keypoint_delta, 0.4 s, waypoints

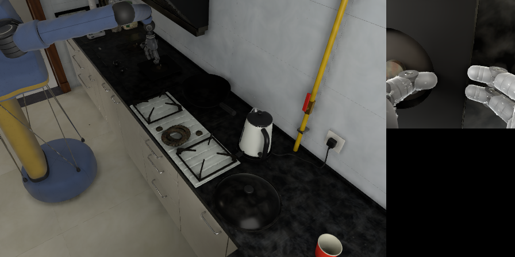R -291 1077 1893, 0 100 3, -55 -2 84, 41, tips 0 -31 160, 15 33 160, -15 33 160. Base. Camera 1114, 0 68 74, 100 1 0

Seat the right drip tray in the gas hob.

R505508494483502523499498498t500505497i500500501m500498500 B500500500
